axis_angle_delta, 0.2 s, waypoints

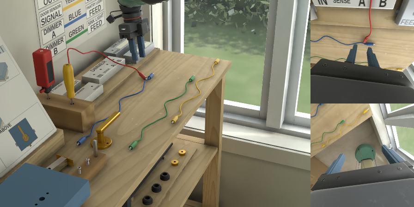R 637 -68 341, 0 0 -100, 0 -100 0, 110. L 895 168 92, -19 3 -98, 10 -99 -5, 30. Camera -252 1356 795, 59 -65 -48, -75 -66 -2

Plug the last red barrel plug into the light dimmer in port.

right position: 0.0 0.0 0.0
left position: -0.4 -0.8 -2.1; rotation: -0.34 0.74 -0.59 8.5
